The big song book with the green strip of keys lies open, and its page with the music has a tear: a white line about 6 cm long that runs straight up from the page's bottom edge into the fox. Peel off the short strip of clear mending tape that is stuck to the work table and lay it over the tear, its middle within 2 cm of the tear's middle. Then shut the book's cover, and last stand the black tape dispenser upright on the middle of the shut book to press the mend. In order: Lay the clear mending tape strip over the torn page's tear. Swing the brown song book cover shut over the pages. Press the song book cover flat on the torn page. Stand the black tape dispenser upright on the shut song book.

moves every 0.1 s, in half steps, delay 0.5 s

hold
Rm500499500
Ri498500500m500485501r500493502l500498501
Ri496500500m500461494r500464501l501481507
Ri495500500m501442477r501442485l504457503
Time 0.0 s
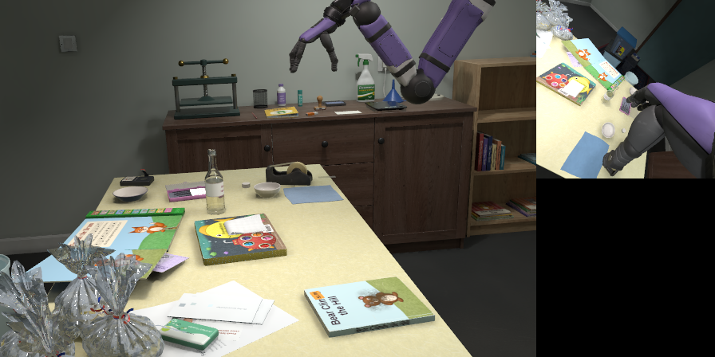C516 R532534643500600500401500490093t515490622i521603619m504605623r487605619l472601598e607551649

Rm502448465r503438464l509439482
Rm502469470r504460461l509450468
Ri499500500m501488483r503482471l507473470
Rm501496493r501495487l503492483
hold
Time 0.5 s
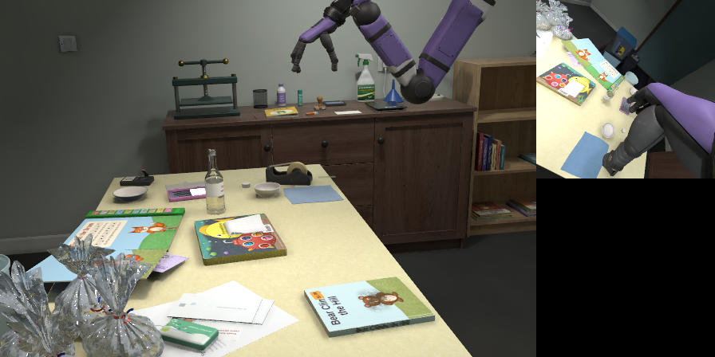C516 R532534643500600500401500490086t515490622i519603619m504579622r487585623l472591603e607551649

B495500500
Rr500500498l501500498 B482500500
B469500500
Rl501500499 B465500500
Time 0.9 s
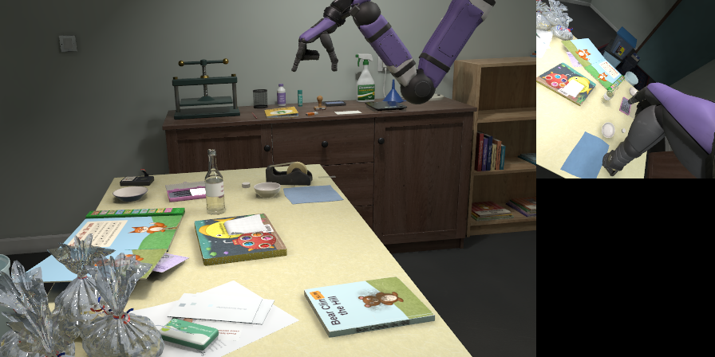C516 R532534643500600500401500490065t515490622i516603619m506537589r491532582l481534575e607551649

B474500500
hold
hold
hold
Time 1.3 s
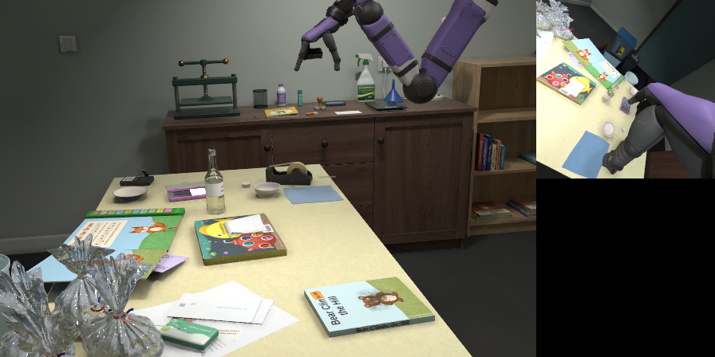C516 R536534643500600500401500490065t515490622i516603619m506536587r491531579l481533571e609550649

R500504500 B499500500
R500516500e500516500
R502534500e500534500
R500548500e502548500
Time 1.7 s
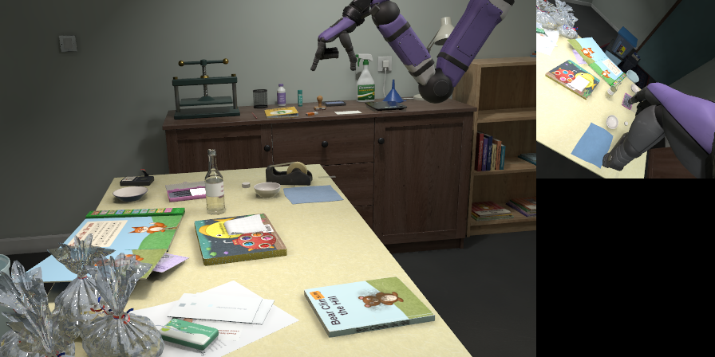C516 R545534644500600500401500490065t515490622i516603619m506536587r491532578l482532571e620551650

R500550500e504548500
R500544500e500544500
R500532500e494536500
hold
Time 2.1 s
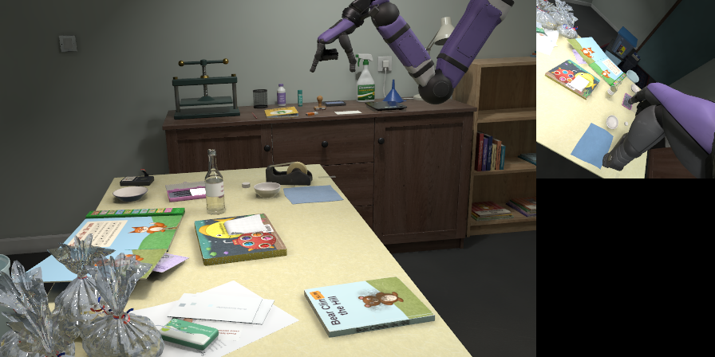C516 R545536644500600500401500490065t515490622i516603619m506536587r491532578l482532571e620551650

hold
hold
hold
hold
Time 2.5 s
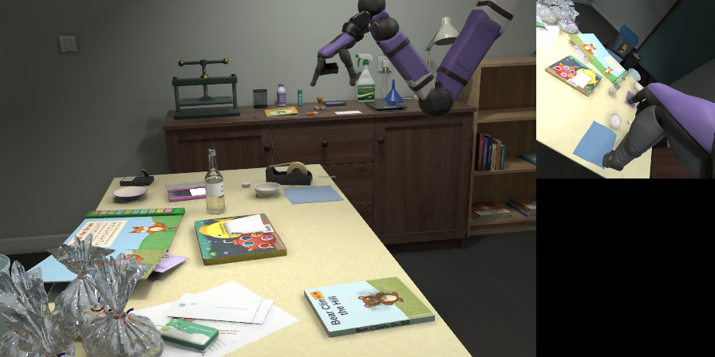C516 R545545644500600500401500490065t515490622i516603619m506536587r491532578l482532571e621561650

R502534528509502513500t500502500i500499500
R505568559516506525500t500510500i499491503
R516594576522506530500t500512500i499490503
R514594573521504532500t500511500
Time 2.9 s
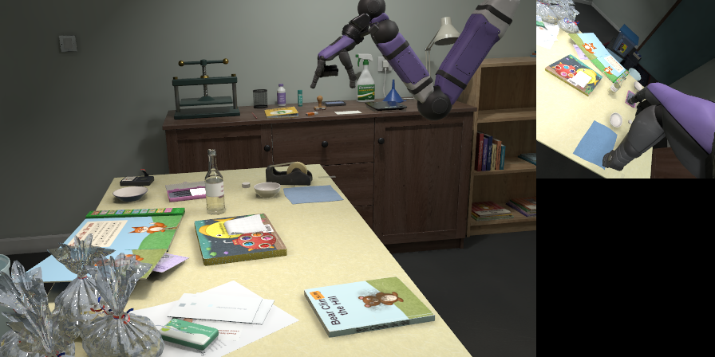C516 R545546644500600500401500490065t515490622i516603619m506536587r491532578l482532571e620563650

R514594571520502530500t500511500i500490502
R518594576516502525500t500511500i500489502
R518590578510504521500t500510500i500488501
R519590580504506520500t500507500i500488501
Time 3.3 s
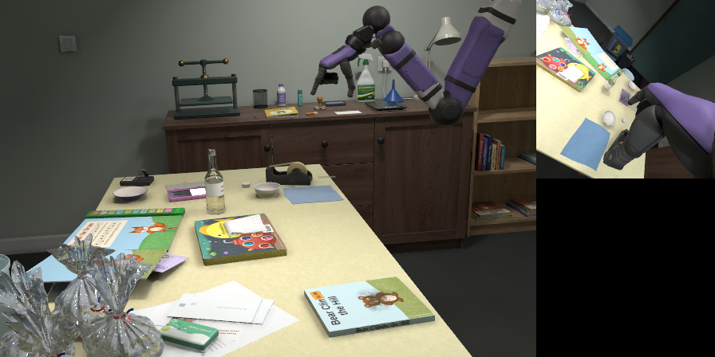C516 R546555652490599507401490492057t515496622i515599620m506536587r491532578l482532571e629568652

R521590580498504522500t500505500i500488500
R524590578492502521500t500504500i500489500
R525588580488496525500t500505500i500494500
R528590579485490531500t500507500i500494500
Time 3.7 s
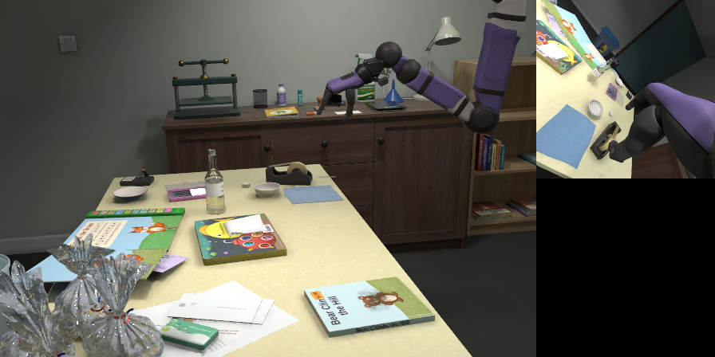C516 R548573667472594520404473491037t515509622i515586623m506536587r491532578l482532571e656575653

R532590579485488533500t500508500
R532588577483488533500t500508500
R530580575483490531500t500502499i500495499
R528576569484492527500t501513496i502484497m500499497r500499497l501499498
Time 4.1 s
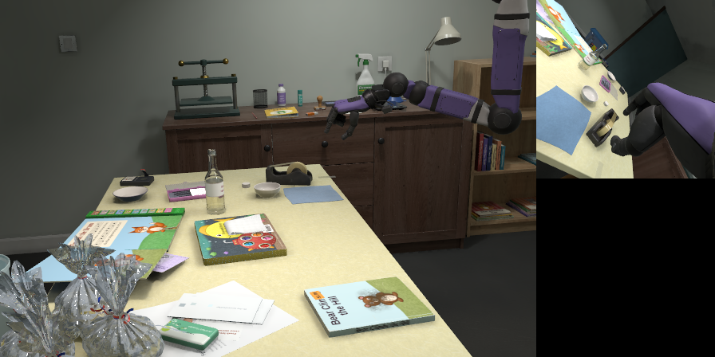C516 R552590682460590518409460494023t515516622i515572623m506536587r491532578l482532571e670575650

R523574558486496523500t500503499i500497500m500501500r500500499l501500500
R516574546491498517500t501514496i502489497m500499498r500499497l501500498
R507574531493500511500t499497502i498510502m500501502r500500501l500501501
R497574516i499508501
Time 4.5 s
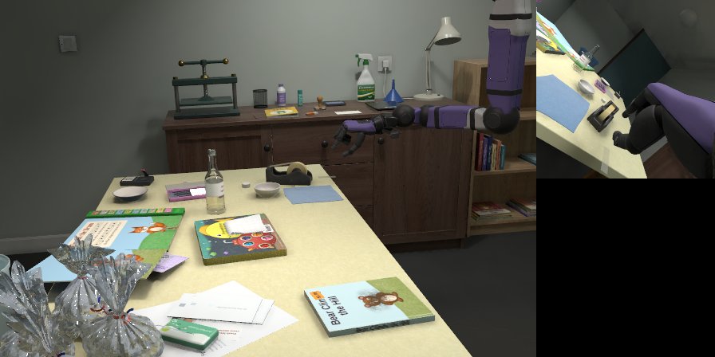C516 R558608697439579505420440493012t515524622i515567623m506536587r491532578l482532571e669575649

R492562503
R494536498t500497501
hold
hold
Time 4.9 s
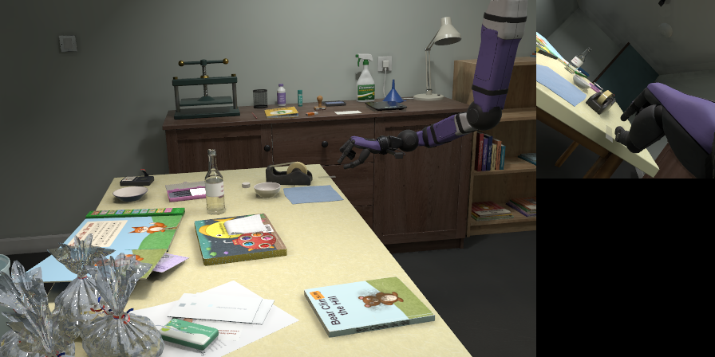C516 R562622708428569498431428496000t516534619i517557621m507536585r491531577l482532569e661575663

hold
R484502499
R468502497t500505500i500499500
R464500499t500506500
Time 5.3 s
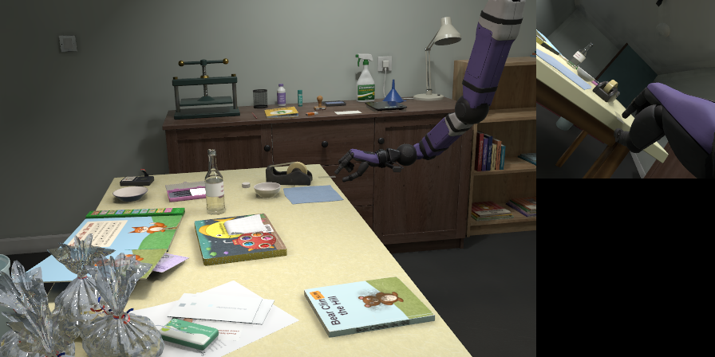C516 R560632709427568497432427497008t515528622i515567623m507537587r491531578l482533570e656572674

R474502498t500506500i500498500
R488504499t500505500i500498500
Rt500504500i500498500
R500504500t500504500i501496500
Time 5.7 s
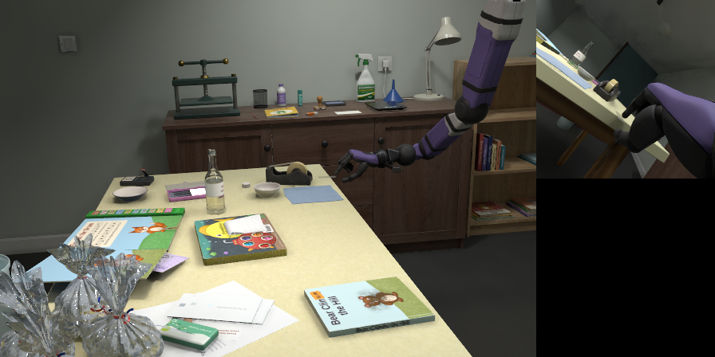C516 R559632709427568497432427497009t515528622i515567623m507537587r491531578l482533570e656572675

R502506498t500504500i501495499
R502504500t500504500i501495499
Rt500504500i500496499
R502502500t500505500i499507501
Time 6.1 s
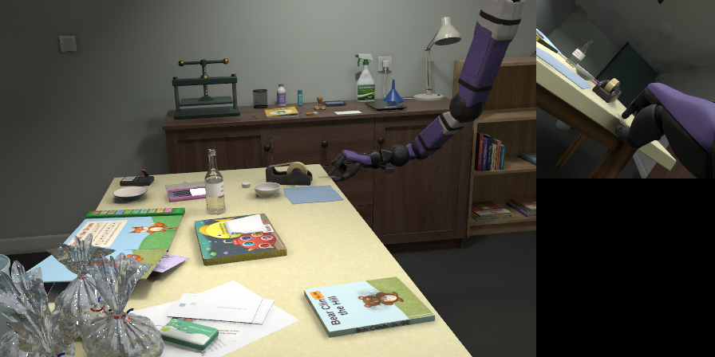C516 R554632709427568497432427497001t515535622i515565623m507537587r491531578l482533570e652571677

Rt500503499
Rt500504497i500502500m500499498r500500498l501499499
Rt500505497i500497499m500498496r500499496l501499497
Rt500505498m500498496l501499496
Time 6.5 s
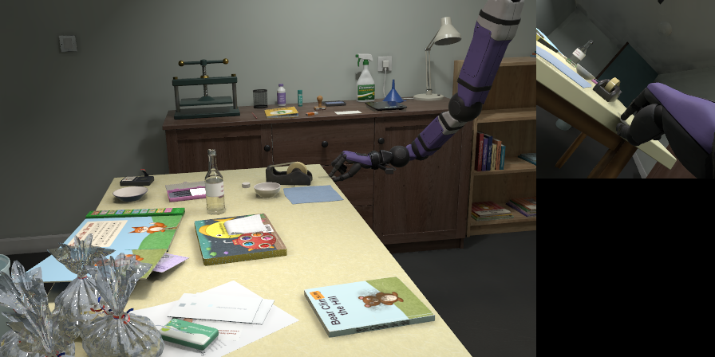C516 R554633709427568497432427497000t515539622i516560622m506537587r491531578l482533570e652571678

Rt499501501i500501500m500499501r500500501l500501502
Rt499501501i499503501
Rt499502501
hold
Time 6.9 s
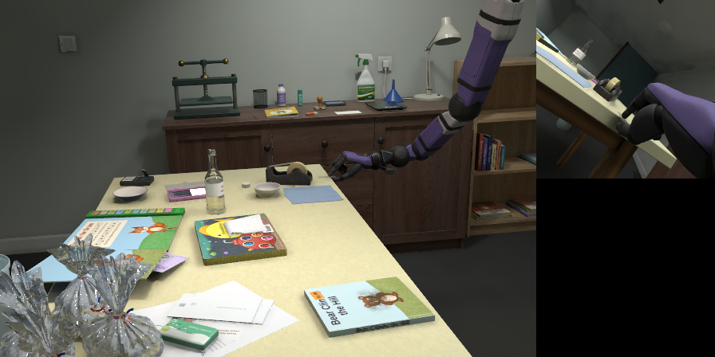C516 R555633709427568497432427497000t516541621i516565622m506537587r491531578l482532570e652571678

Ri501497499
Ri501495500
Ri500497500
Ri500501500
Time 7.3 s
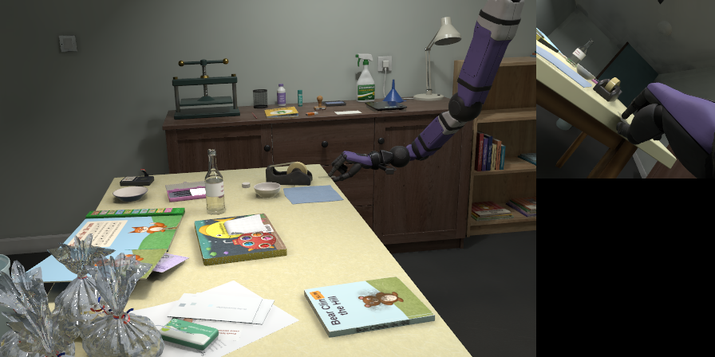C516 R555633709427568497432427497000t515540623i515565623m506537587r491531578l482532570e652571678

Rt500504498i500503500
Rt500508497i500499500m500499497r500500497l501499498
Rt500508497m500498496r500499496l501499497
Rm500498496r500499496l501499496
Rt499502500i500501500m500499501r500500501l500501502
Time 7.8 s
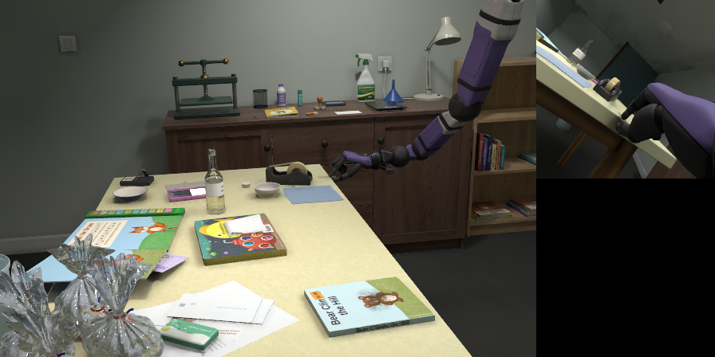C516 R554633709427568497432427497000t515540623i516563622m506537587r491531578l482533570e652571678

Rt499503499i500497500m500499501l500501503
Rt500507497i501493499m500498498r500500499l501500501
Rt500510496i501491498m500498496r500499496l501499497
hold
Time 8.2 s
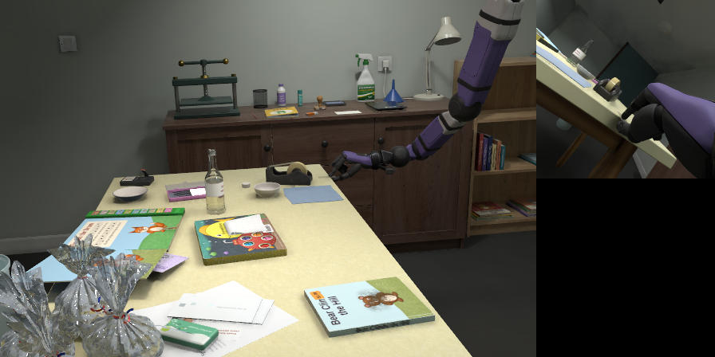C516 R555633709427568497432427497000t516543622i516563622m506537586r491531576l482532568e652571678

Rm501498496r500499496l501500497
Rm501498496r500499496l501500498
Rt499506498
Rm500498496r500500497l501500499
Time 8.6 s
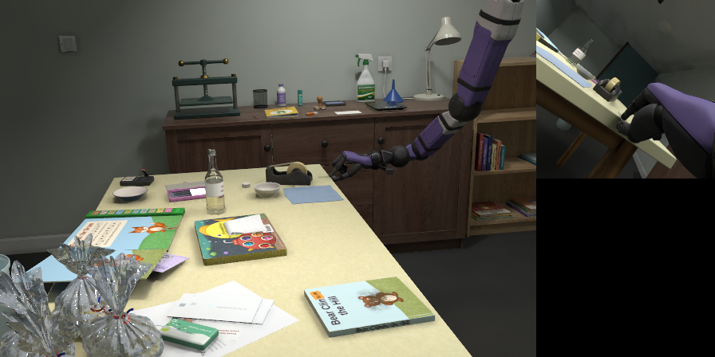C516 R554633709427568497432427497000t516543622i516561622m506537586r492531577l482532569e652571678

hold
R500496500
R496484500
R494474500t499506497i501493498
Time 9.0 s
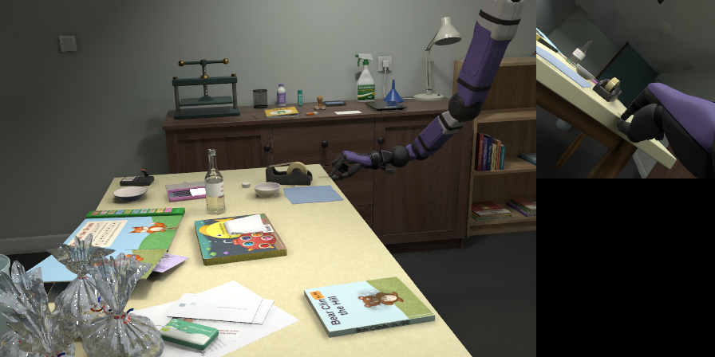C516 R554633709427568497432427497000t517545621i516561622m506537584r492529572l482531565e652571678

R492468499t500508497m500498496r500500497l501500499
R490462499t500509496i501494499l501500498
R490456499t500510496i501493499r500500496l501500498
R491450493t500511495i501491498m501499496r500500496l501500498
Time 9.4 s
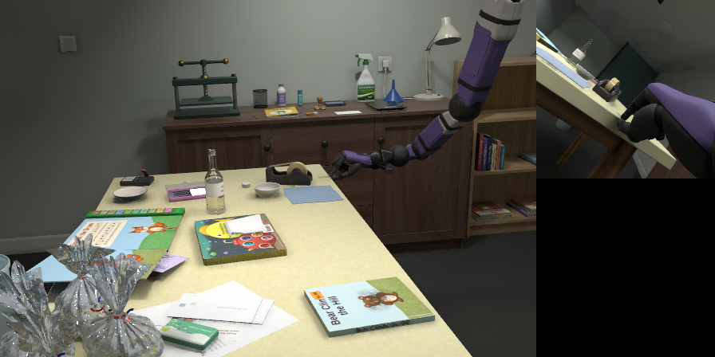C516 R554633709427568497432427497000t517545621i516560622m506537583r492530571l483531563e652571677

R493446483500502502500t500514494i502489496m501499496r500500496l501500498
R501448462500504500500t500515494i502488496m501499496r499500496l501500497
R515456435500506498500m500499496r499500496
R527466412500508498500
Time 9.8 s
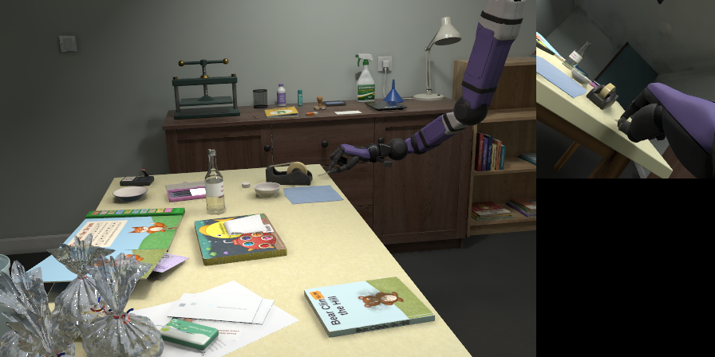C516 R552626709427569497432427497000t517546621i516558621m506536582r492529569l483531562e654572672

R535472399498510498500
R535474397500508496500m501499496
R531478394500506496500
R527482394500502494500
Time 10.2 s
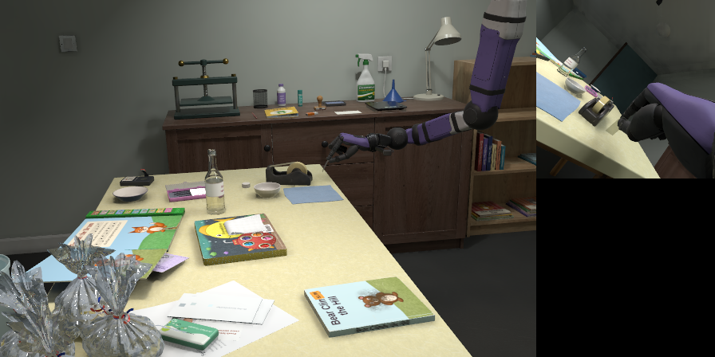C516 R552615704427569498431427498000t517547621i517557621m506537581r492529566l483531558e659574663

R525488392501498492500
R521490393501496490500
R515496395499494488500
R512498399499492488500
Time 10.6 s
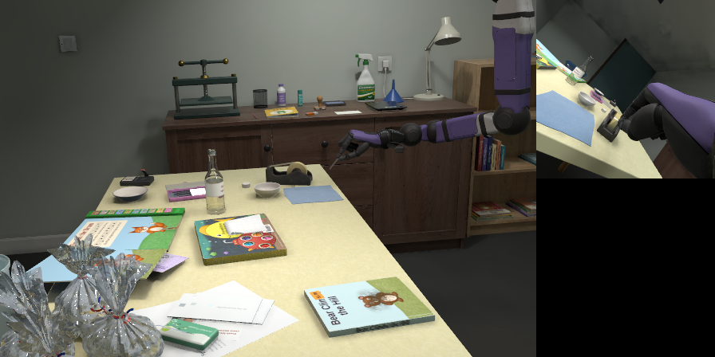C516 R558610684430571502429430502000t517547621i516558621m506537579r492529564l483531557e674575644

R510500406501492490500
R509500410501494490500
R507500414501496492500
R507500418499498492500
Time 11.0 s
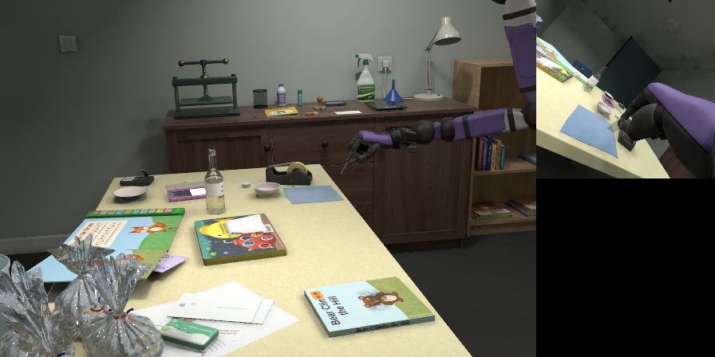C516 R563607662434576501424434501000t517547621i516558621m506537579r492529564l483531557e691571639

R506500422499500492500
R506500422501502492500
R507502420501504492500
R509502416501506492500
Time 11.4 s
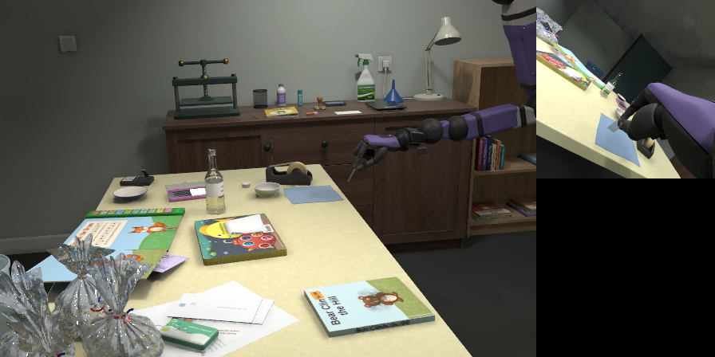C516 R565608644441580498420441498000t517547621i516558621m506537579r492529564l483531557e699570652

R510502406501506492500
R510502399501508492500
R508502426501506492500
R503500466
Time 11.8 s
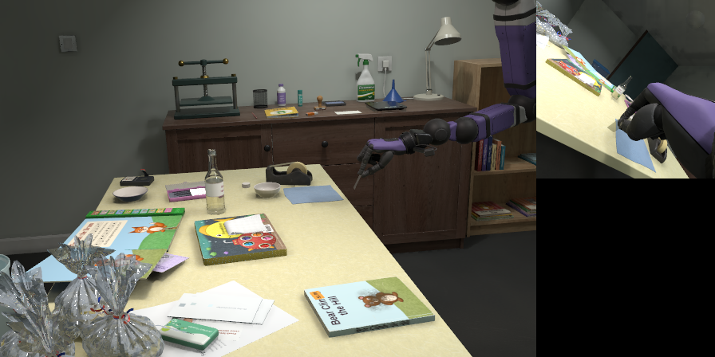C516 R566608628445583498417445498000t517547621i516558621m506537579r492529564l483531557e692571665

hold
hold
hold
B502500500
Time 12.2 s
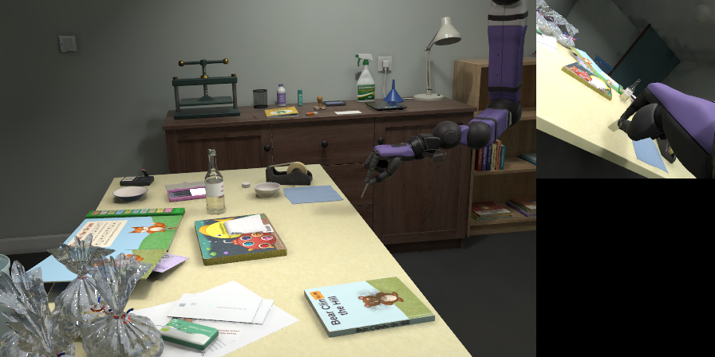C516 R568608610449586501414449502000t517547621i516558621m506537579r492529564l483531557e676574664

B506500500
B514500500
B523500500
B532500500
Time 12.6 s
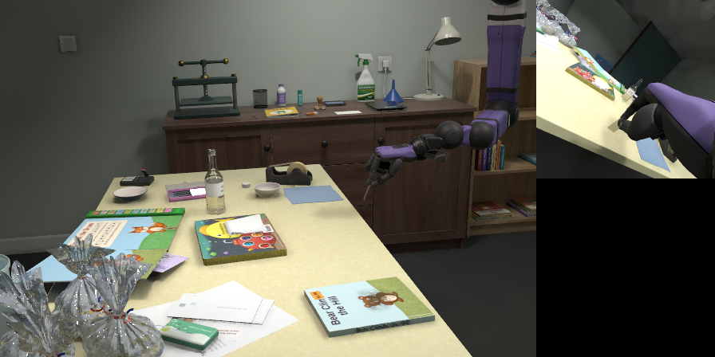C516 R568608608450587501413450502000t517547621i516558621m506537579r492529564l483531557e673575661

B540500500
B547500500
B553500500
B559500500
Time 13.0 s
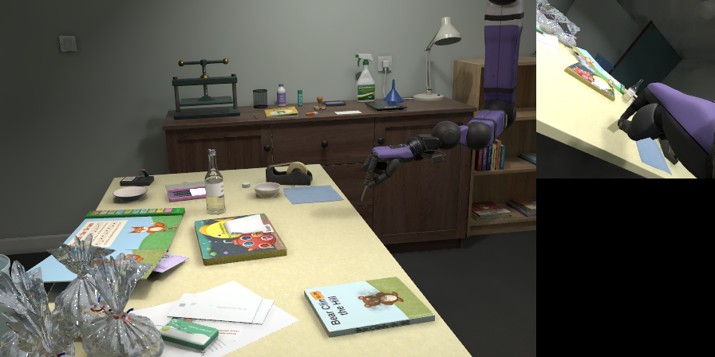C516 R565608608450587501413450502000t517547621i516558621m506537579r492529564l483531557e671575661

B564500500
Rt501514494m500499496 B568500500
B572500500
B575500500
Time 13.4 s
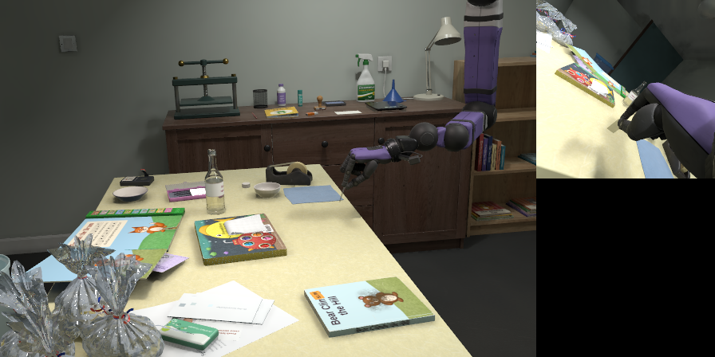C516 R549608606450587501413450502000t517547621i516558621m506537579r492529564l483531557e656575659

B577500500
B577500500
B577500500
B576500500
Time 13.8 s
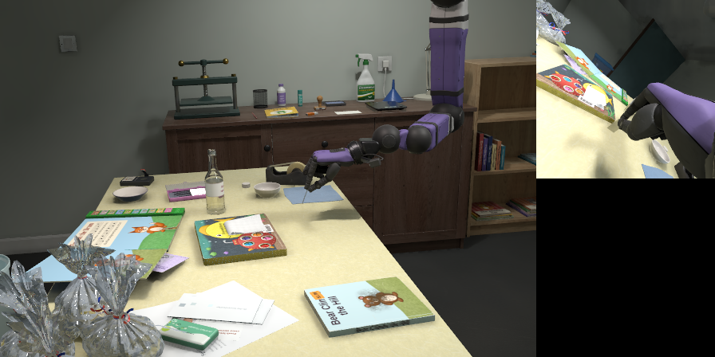C516 R523608603450587501413450502000t517548621i516558621m506537578r492529564l483531557e631575657

B574500500
B571500499
B567500499
B562500500
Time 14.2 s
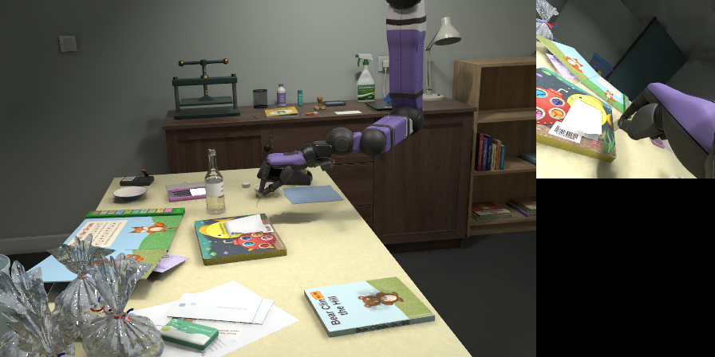C516 R492608599450587501413450502000t517548621i516558621m506537577r492529564l483531557e600575653

B556500500
B550500500
B543500500
B536500500
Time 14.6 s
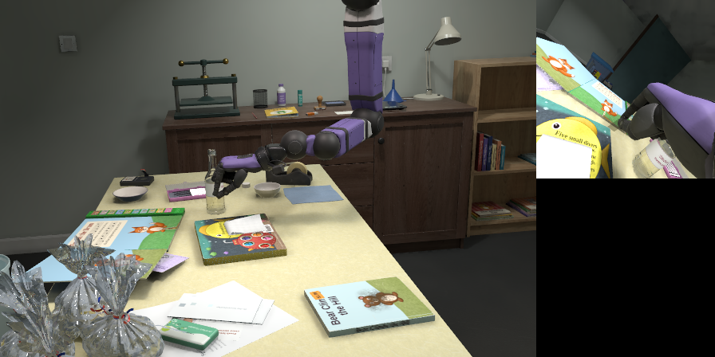C516 R462608596450587501413450502000t517548621i516558621m506537577r492529564l483531557e571575650

B528500500
B519500500
B511500500
hold
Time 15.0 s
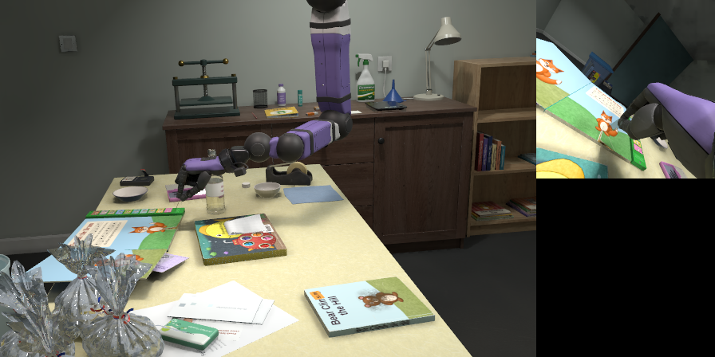C516 R440608594450587501413450502000t517548621i516558621m506537577r492529564l483531557e547575647

hold
hold
hold
hold
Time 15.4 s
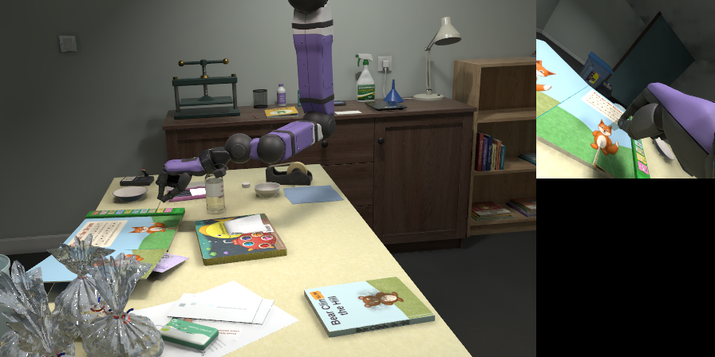C516 R430608593450587501413450502000t517548621i516558621m506537577r492529564l483531557e535575646

R504526502
R506550502
R510560505500500498500
R510552503500500494500
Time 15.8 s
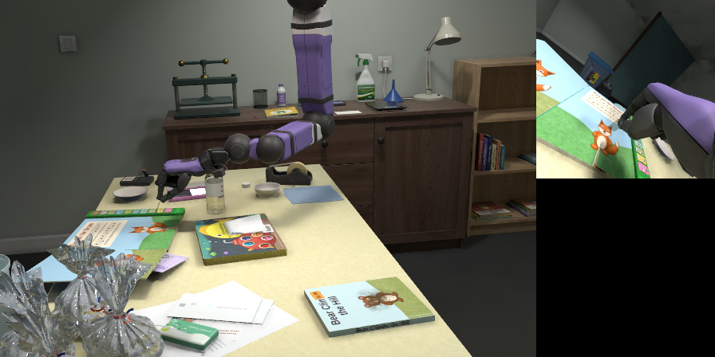C516 R430608593450587501413450502000t517548621i516558621m506537577r492529564l483531557e535575646

R512542501499500488500
R510532499500498480500
R506522500500500472500
R502516500501500466500
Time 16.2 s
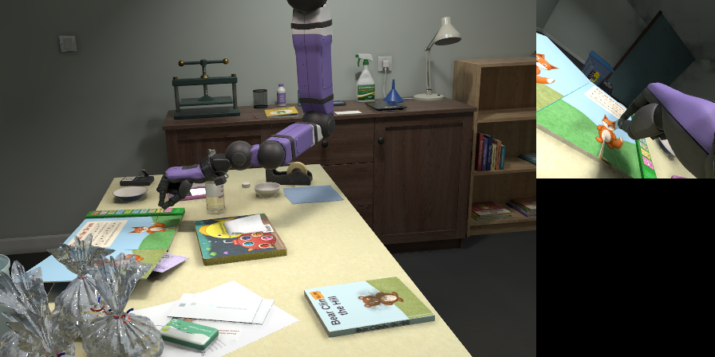C516 R431615593450587501413450502000t517548621i516558621m506537577r492529564l483531557e535575647

R500510500499500464500
R498508500499500464500
R496506500499500464500
R494506500499500466500
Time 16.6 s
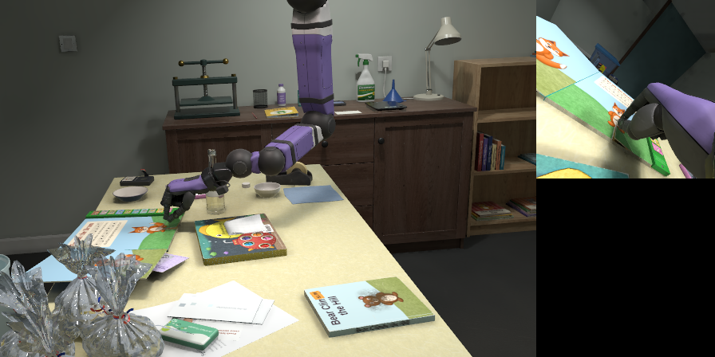C516 R433623593459591501409459502000t517548621i516558621m506537577r492529564l483531557e535575647

R492506501499500466500
R494506501501500468500
R496502500500500480500
hold
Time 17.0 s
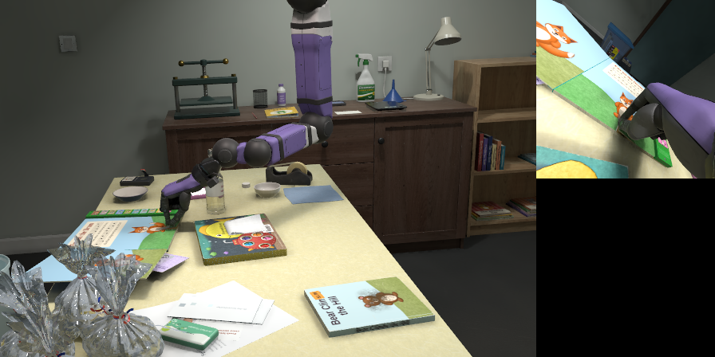C516 R434626593483599500402483503000t517548621i516558621m506537577r492529564l483531557e533575642

R502500500t502514493
hold
hold
R502504500t502513494i502488497
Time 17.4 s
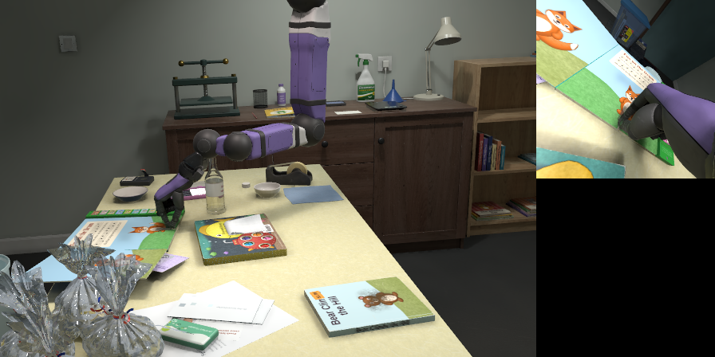C516 R433627594505600500400505503000t517548621i516558621m506537577r492529564l483531557e526576635

R502508500t501506498i501495499m500499499r500500499l501500500
R504508500t500499500i500501500m500500501r500500501l500500501
Rt500498500i500502500m500501500r499500500l500500501
Rt500497500i499503501m500500499r499500500l500500501
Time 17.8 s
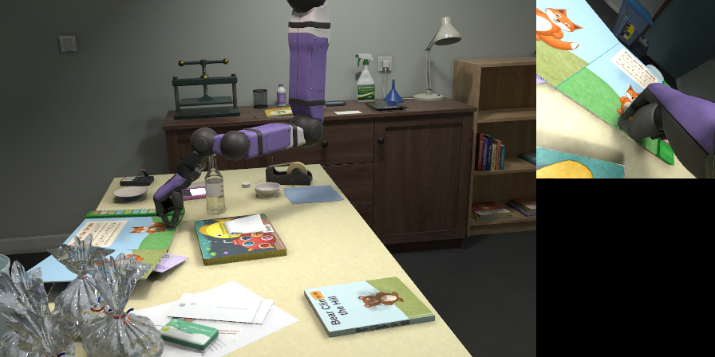C516 R433627594506600500400506503000t517548621i516558621m506537577r492529564l483531557e525575634

Rt500495500i499504500m500500499r500500499l501500500
Rt499486501i499507501m500499501r500500503l500500502
R500502500t499484500i499509501m500499506r500501505l501499506
Rt498484500i498511501m500499507r500501506l500501509
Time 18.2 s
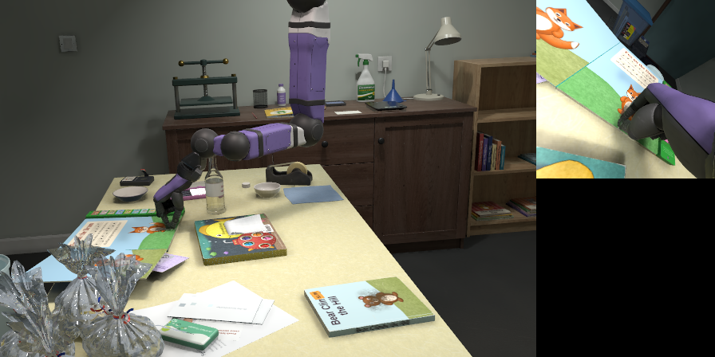C516 R434627593506600499400506503000t517547621i516559622m506537577r492529565l483531557e525575634

Rt498486500i498513502m500500507l500501505
Rt498489500i498514501m500500505r500501503l500501503
Rt499499500i499508500r499501503l500501502
Rt500505500l500501503
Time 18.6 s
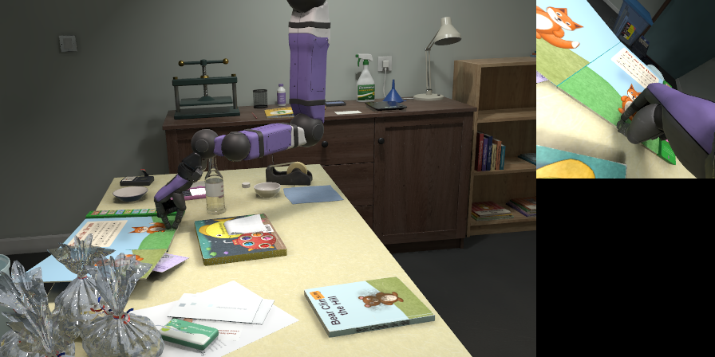C516 R434628593506600499400506503000t517540622i516560622m506537577r492529566l482531558e526576634

Rr499501503
Rr500501503l500501502
R502502502t500495500i500510500l501501502
R504490502502498498500
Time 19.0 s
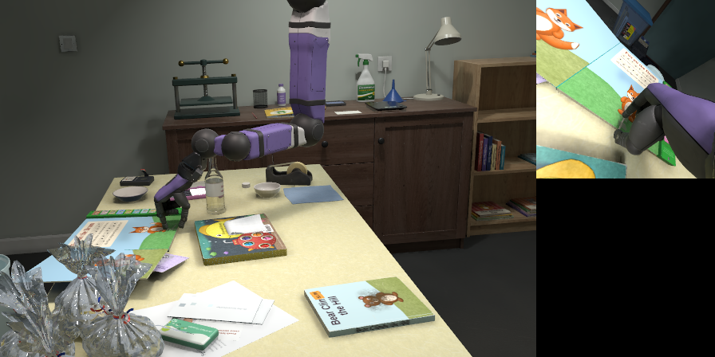C516 R434627593506600499400506503012t515525621i515569623m506536586r492530572l482531565e526575634

R506476500504494500500i500510500r500500501
R504458494508486503500i500502500l500500501
R507450491514478505500t500491500i500503500
R502458480515472507500t500490500i500501500l500500501
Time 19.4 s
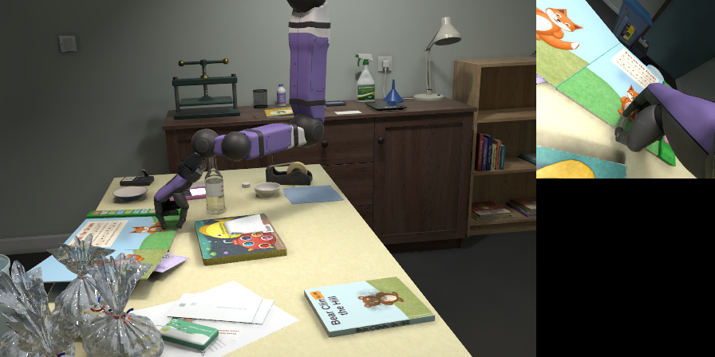C516 R434627593506600499400506503008t515531621i515571623m506536587r491532576l481532568e526575634

R499472468517468509500i500501500l500500501
R497486460517466511500i500499500
R496490455517466511500l500500501
R496492455515466511500
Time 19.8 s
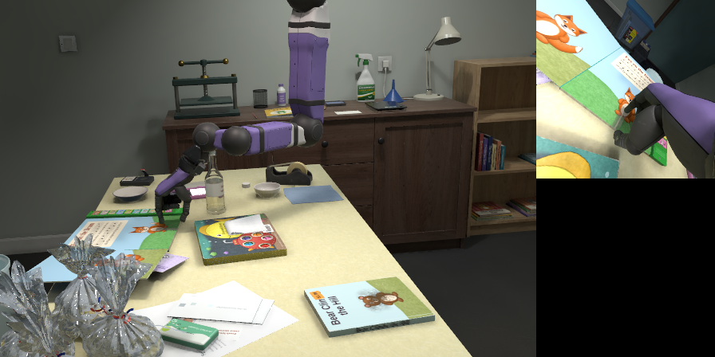C516 R435622593505600504400505497018t515525621i515580623m506536587r491532578l482532569e525575633

R496492453515466511500
R498492452515464511500
R498492450515466511500
R502492448517466511500
